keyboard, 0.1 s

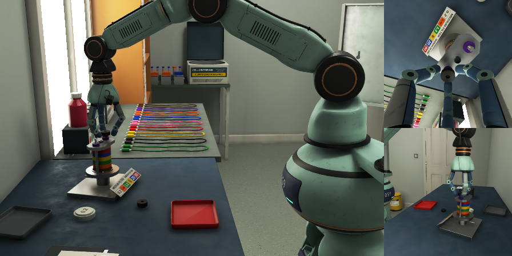R -266 344 1224, 0 100 1, -99 0 11, 35, tips 0 -26 147, 22 12 146, -22 13 147. Base. Camera 516, 0 26 96, 100 0 0

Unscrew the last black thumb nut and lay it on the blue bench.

> e12
